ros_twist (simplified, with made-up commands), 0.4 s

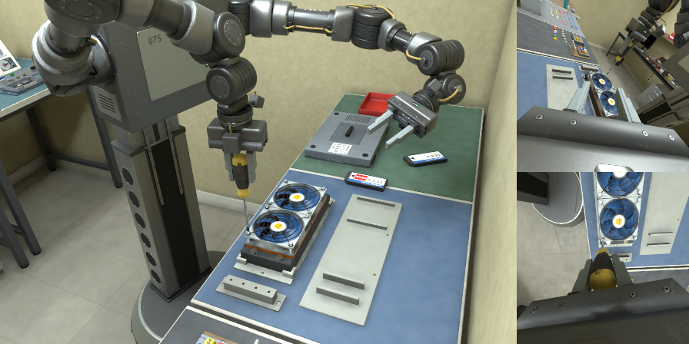R 447 -111 227, 0 0 -100, 88 48 0, 33. L 595 191 236, -24 -93 -27, -95 16 28, 46. Base. Camera 1023 -608 717, -61 58 -54, 72 69 -7

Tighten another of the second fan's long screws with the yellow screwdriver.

right_twist: {linear: {x: 0.001, y: -0.002, z: -0.011}, angular: {x: 0.00, y: 0.00, z: -0.87}}
right_gripper: {position: 0.000}
left_twist: {linear: {x: 0.000, y: 0.000, z: 0.000}, angular: {x: 0.00, y: 0.00, z: 0.00}}
left_gripper: {position: 0.046}
cmd_vel: {linear: {x: 0.000, y: 0.000}, angular: {z: 0.000}}
